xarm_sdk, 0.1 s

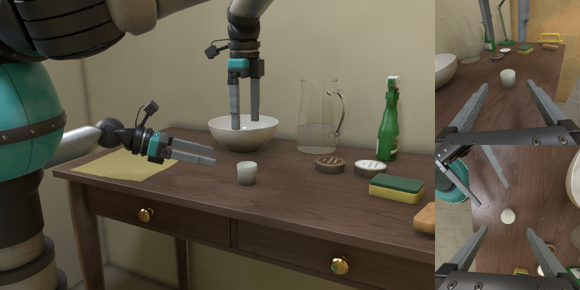R 486 -154 154, 1 0 -100, 100 -4 1, 80. L 438 -81 72, 54 -79 -29, -82 -57 0, 80. Camera -276 -529 341, 83 49 -28, 50 -86 -3
right.set_servo_cartesian([485.8, -154.3, 153.8, 179.6, 0.3, 87.5])
right.set_gripper_position(846)
left.set_servo_cartesian([437.9, -81.2, 72.5, 179.9, -73.0, -55.2])
left.set_gripper_position(850)

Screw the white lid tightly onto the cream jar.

finish()
